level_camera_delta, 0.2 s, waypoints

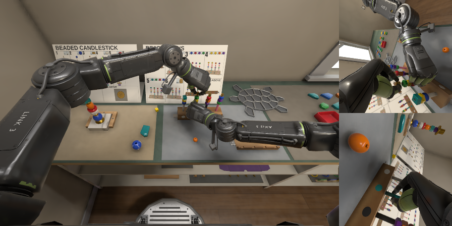R 122 492 447, 16 40 90, -98 -1 18, 0, tips 12 37 123, 16 55 126, 7 45 62, -10 43 56, -22 42 51. L 123 396 445, 15 90 42, -94 0 34, 1, tips 15 -34 124, 16 -57 126, 7 -44 68, -10 -41 60, -21 -40 55. Base. Head 0 50. Camera 565, 0 77 64, 100 0 0

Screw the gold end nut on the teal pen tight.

R501507499498500500501t507527487i507470483m500500500r500499500l501500500 L499503501500500500499t500496499i501505499m500500500r500500500l500500500 B500500500
